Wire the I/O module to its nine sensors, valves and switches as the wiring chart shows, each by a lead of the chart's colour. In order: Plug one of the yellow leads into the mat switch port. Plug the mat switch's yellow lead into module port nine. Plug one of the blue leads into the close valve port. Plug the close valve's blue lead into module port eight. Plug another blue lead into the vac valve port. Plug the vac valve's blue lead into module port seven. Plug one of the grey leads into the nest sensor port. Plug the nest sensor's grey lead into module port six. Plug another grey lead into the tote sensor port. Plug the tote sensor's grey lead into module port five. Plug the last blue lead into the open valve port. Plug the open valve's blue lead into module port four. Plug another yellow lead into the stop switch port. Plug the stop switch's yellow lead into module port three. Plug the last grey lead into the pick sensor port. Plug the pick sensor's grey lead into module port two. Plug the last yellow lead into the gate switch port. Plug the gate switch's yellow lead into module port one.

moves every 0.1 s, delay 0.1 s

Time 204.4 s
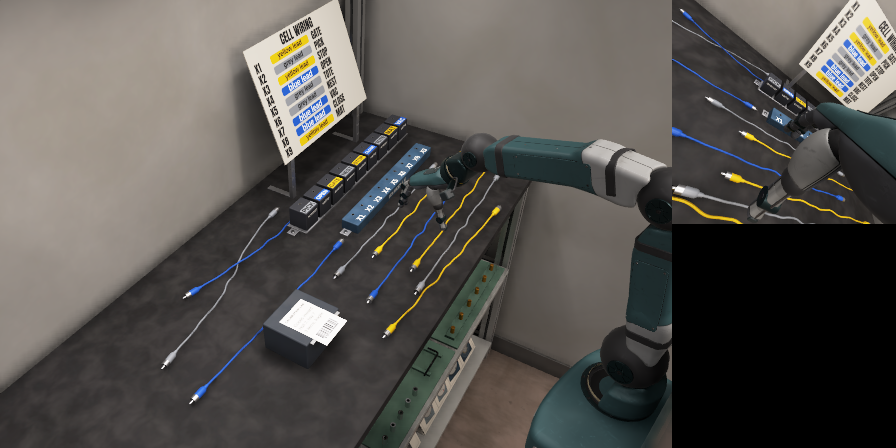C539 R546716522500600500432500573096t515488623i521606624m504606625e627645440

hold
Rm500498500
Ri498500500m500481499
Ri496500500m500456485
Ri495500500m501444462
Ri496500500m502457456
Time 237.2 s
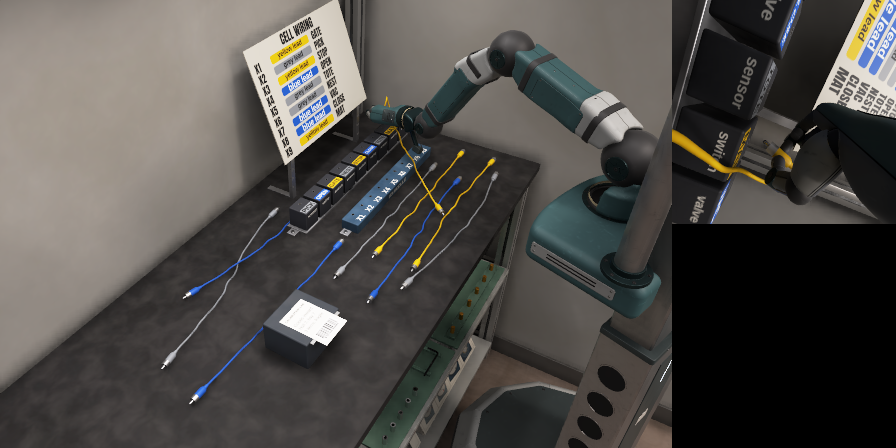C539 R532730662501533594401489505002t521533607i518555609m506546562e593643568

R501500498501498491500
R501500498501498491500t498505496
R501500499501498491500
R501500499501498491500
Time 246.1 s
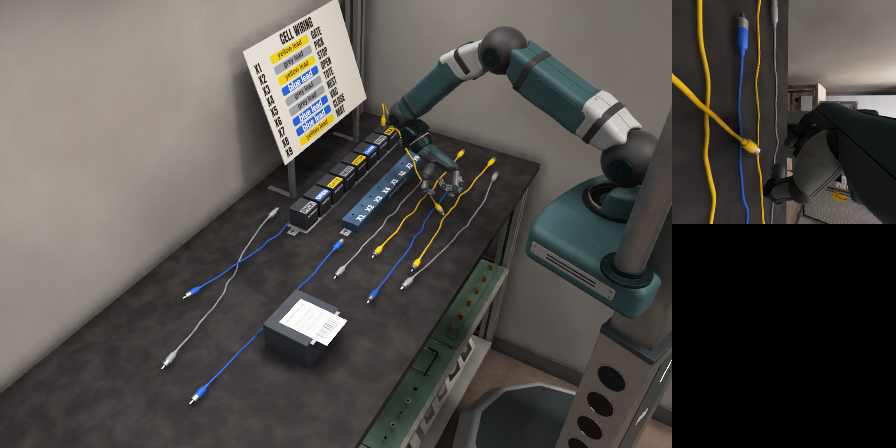C539 R566745572494579439600500491016t517525607i517569608m506544574e585639559

hold
hold
R500510502
R501519503
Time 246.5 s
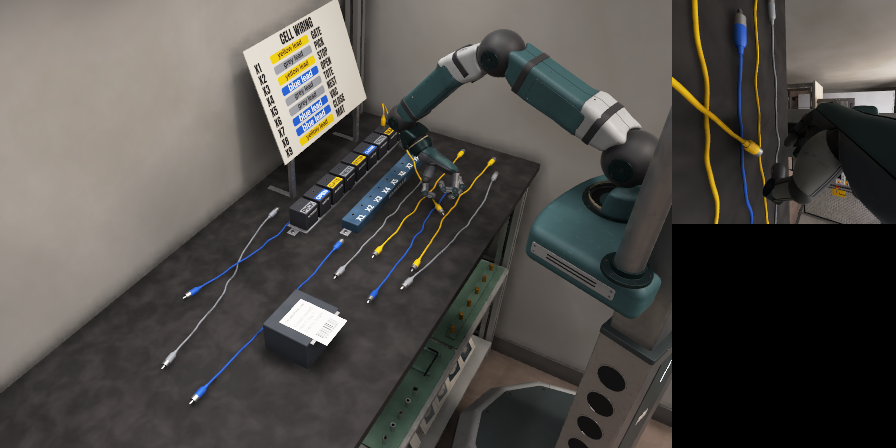C539 R566745572494579439600500490016t517525607i517569608m506544574e585640560

R501521503
R500518502500500500500
R500516500
R500514500
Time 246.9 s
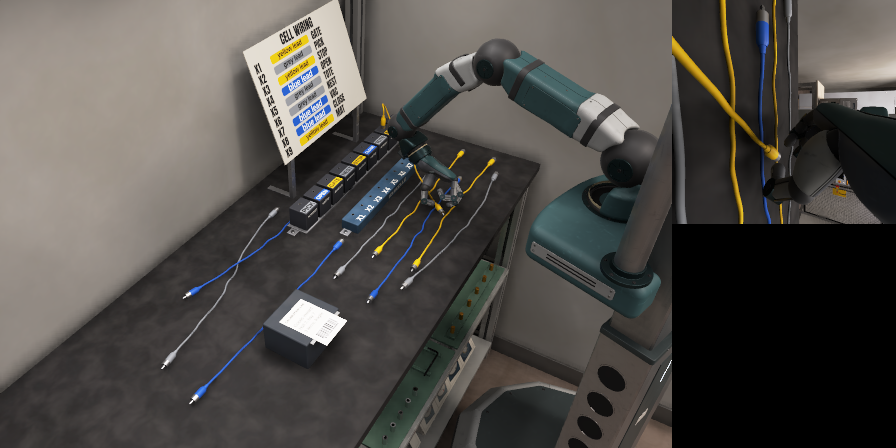C539 R566753573494579438599500490016t517525607i517569608m506544574e584645561

R500508500
hold
hold
R501503500500500500500
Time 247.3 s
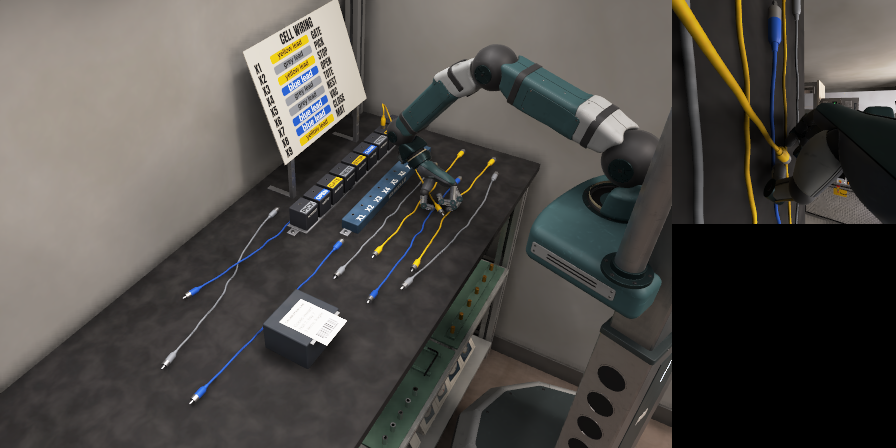C539 R566756573494579439599500490016t516525606i517569607m506544574e583648562

Rt502499501
Rt502503500i501495500
hold
Rt502504500
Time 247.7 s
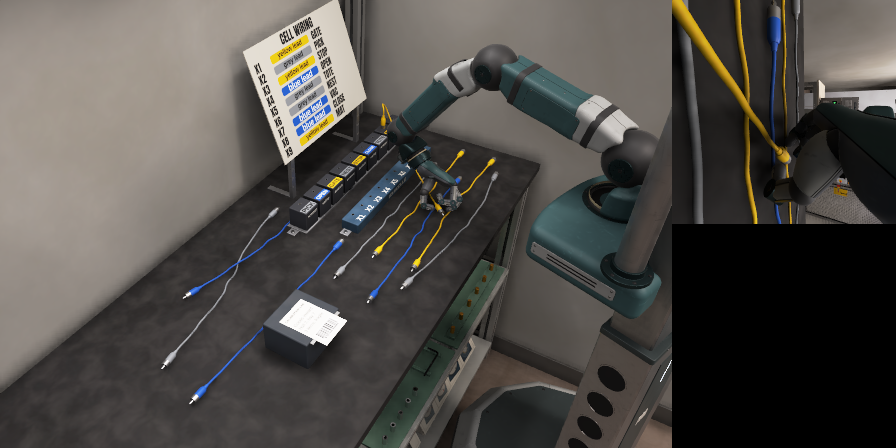C539 R566756573494579439599500490016t516525606i517568607m506544574e583648562

Ri500501500
Rt501503501i500501500
Rt501499501i500499500
Rt501502500i501495499m500500499
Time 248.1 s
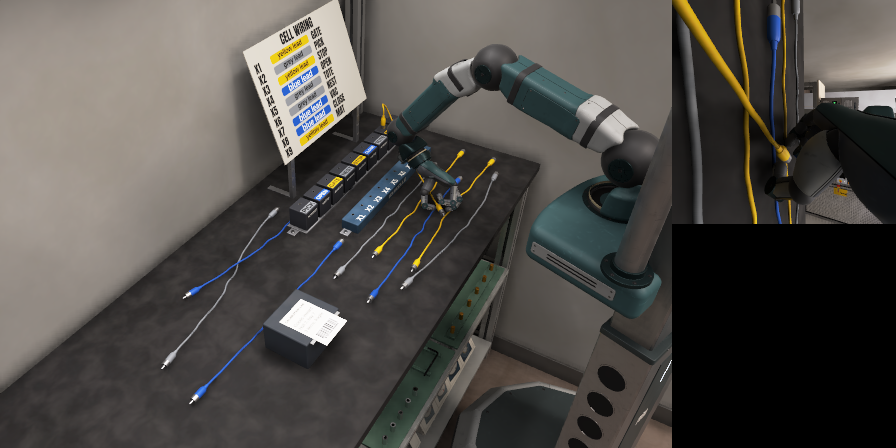C539 R566756573494579439599500490013t516528606i517569607m506544574e583648562

Rt501502501i500496501m500500501
Rt501504501i500496501
R500503501i500501501m500500501
Ri500501500
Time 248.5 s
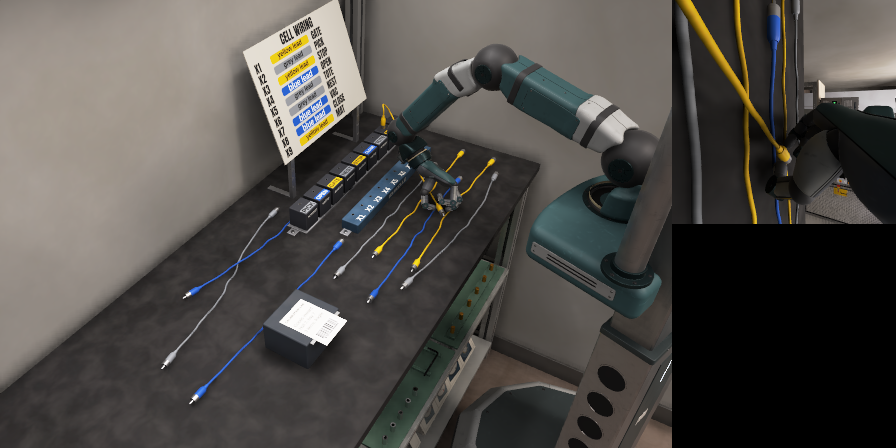C539 R566756573494579439599500490011t516529606i517567608m506543574e583648562

hold
Rt502502500
Rt502500499i501496499
Rt502507497i502490496m500500497
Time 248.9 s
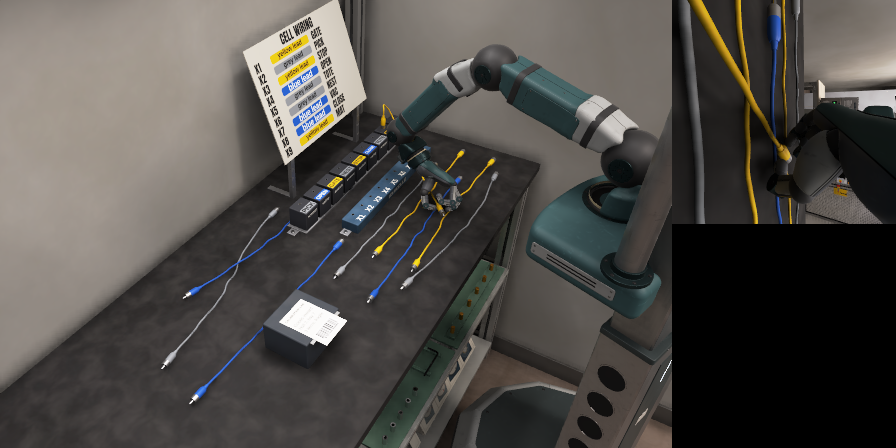C539 R566756573494579439599500490010t516531606i517569608m506543574e583648562

Rt502502500i501495500m499500500
Ri500501501m500500501
Rt501499502m500500502
hold
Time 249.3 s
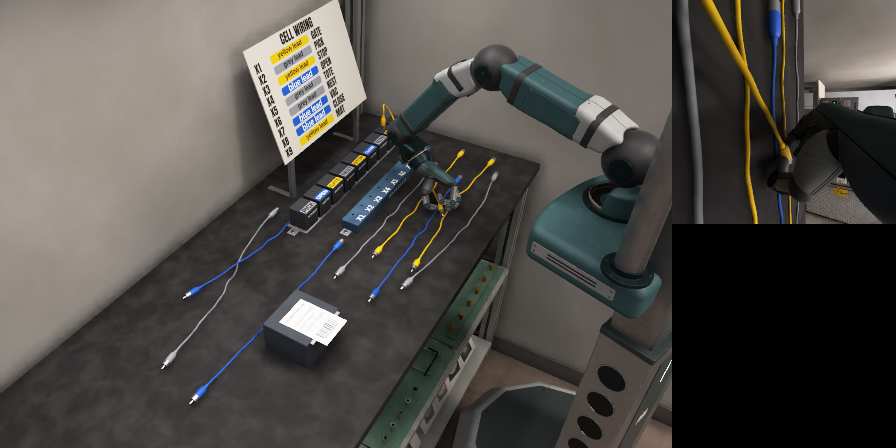C539 R566756573494579439599500490005t517534605i518565606m506543574e583648562

Rt501500501
Rt501501501
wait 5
Rt501500500i500498500m500500499
Rt502506497i502491497m500500497
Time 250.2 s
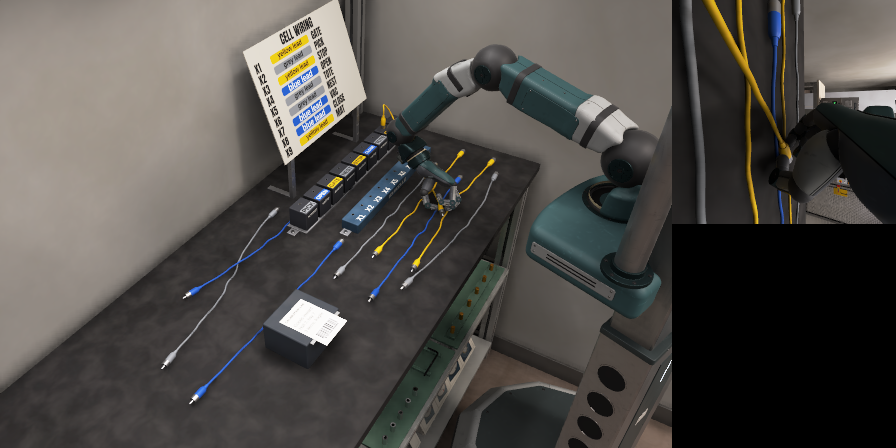C539 R566756573494579439599500490003t517536605i518566606m506543575e583648562

Rt500501501i500497501m500500499
Rt501499502i500502502m500500501
Rt501502500i501496500m500500501
Rt502508496i502490496m500500497
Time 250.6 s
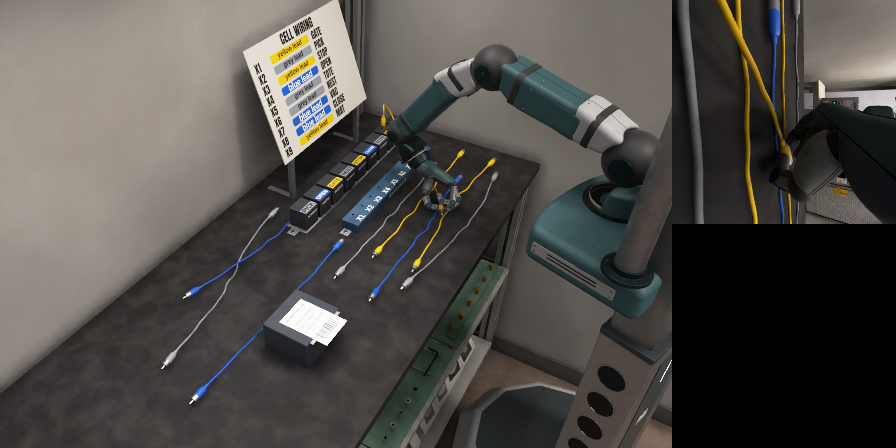C539 R566756573494579439599500490001t517538605i518564607m506543574e583648562

Rt502513493i503485493
hold
R500499501i503485493m500500497
R500493501m500500497
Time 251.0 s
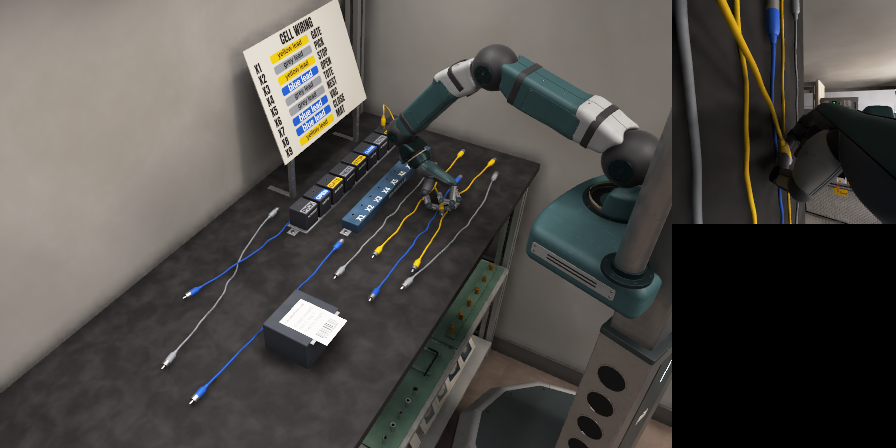C539 R566755573494579439599499490000t518539605i519563607m506543570e583647562

R500483501t502513492i502484492m500500497
R501472500t502514492m500500497
R501473500
R500486500m500500497
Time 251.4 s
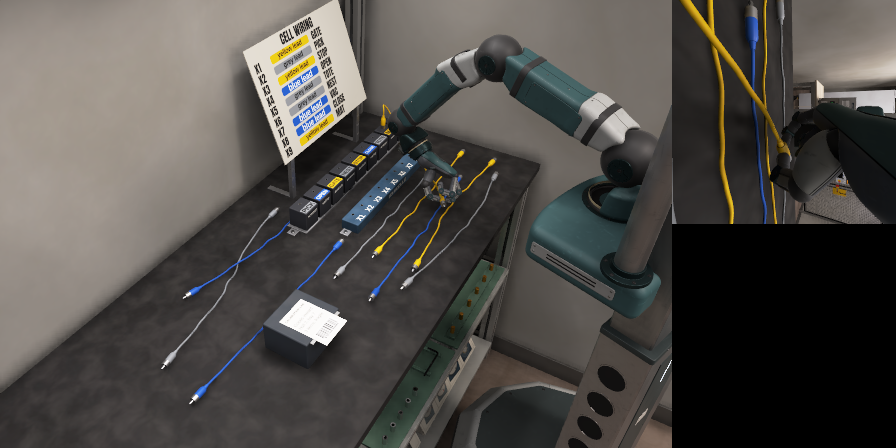C539 R566746573493579439599500490000t517539604i524562608m506543566e585640560

hold
hold
Ri497485491m500501498
R500485500503498506500
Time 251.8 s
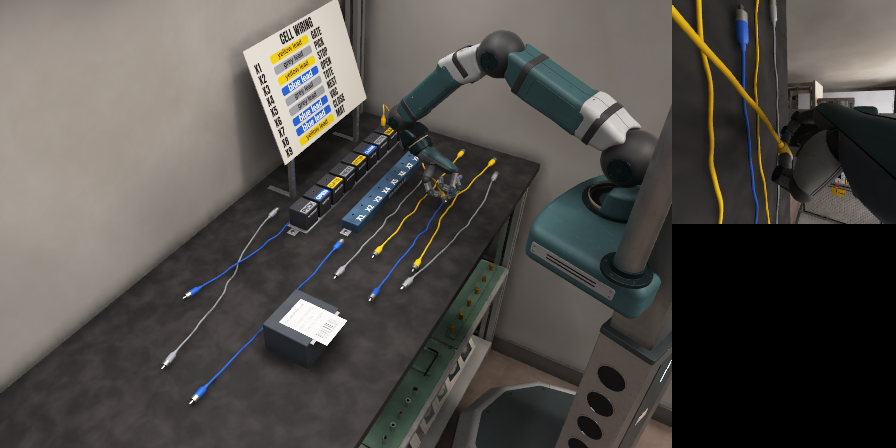C539 R566745573494579439599500490000t516540604i524562608m506544564e585640560

R498459502508495516500
R499445506513493523500
R501451512516493526500
R503466519517493525500
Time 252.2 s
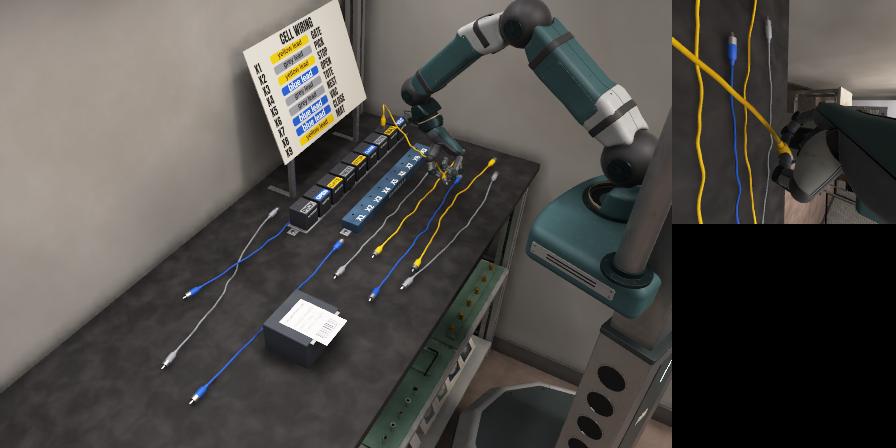C539 R565727577474583451595531501000t516540604i524562608m506544563e597613551

R504479525518493524500
R505487529520494523500
R506492530522494521500
R506494530524493520500
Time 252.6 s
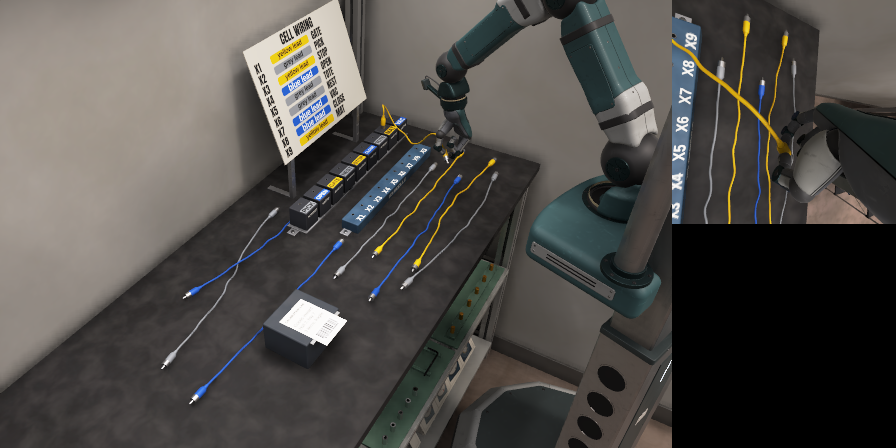C539 R566720589449581471579557523000t516540604i524562608m506544563e611600543

R506494530526493518500
R506494531527493516500
R507495532528492514500
R507495532529493512500
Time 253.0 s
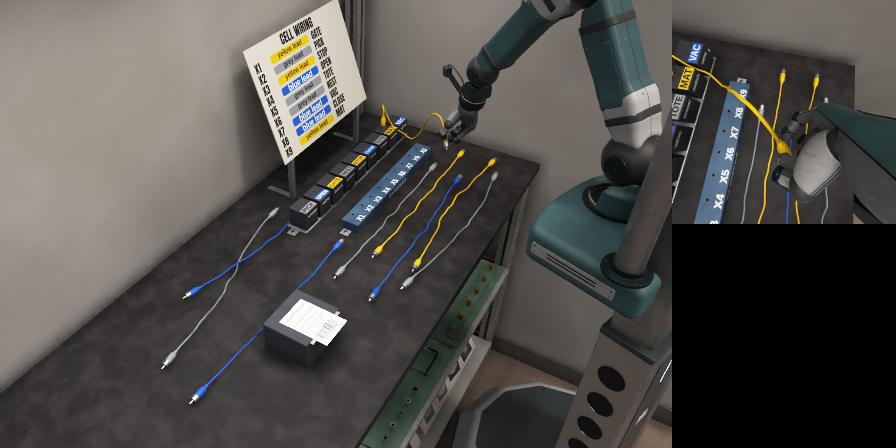C539 R568717603432573495559559555000t516540604i524562608m506544563e618595540

R508495532529494510500
R506497532530494508500
R503500534531494507500
R495506537531494506500
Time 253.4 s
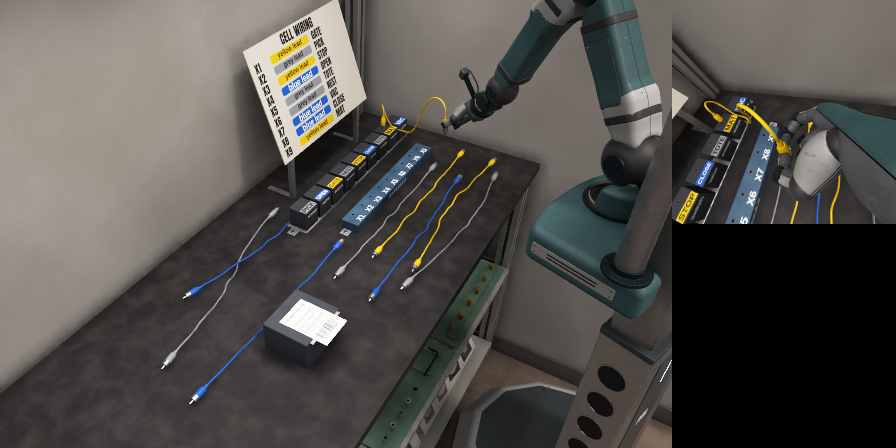C539 R569715616424563514547539579000t516540604i524561608m506544563e619596543

R483516540529494505500
R475526539525494504500
R472534535519495503500
R477536528512497502500
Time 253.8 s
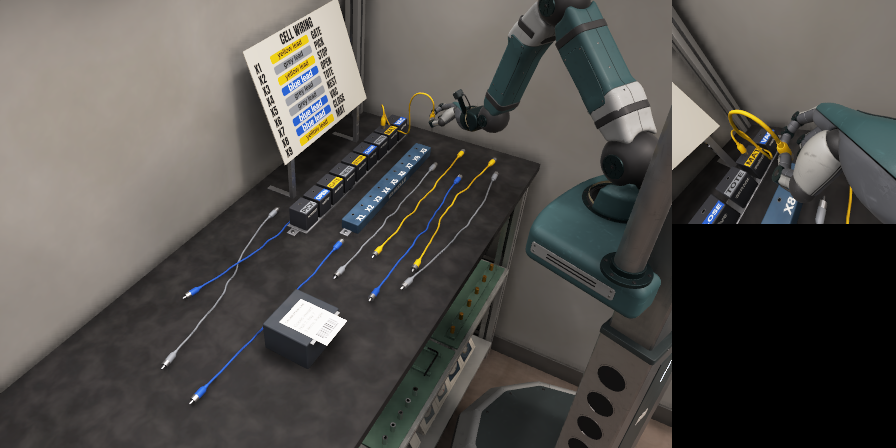C539 R559723634418548530537506593000t516540604i524561608m506544563e609617563

R486536520507499501500
R494534514
R499533510
R502525507
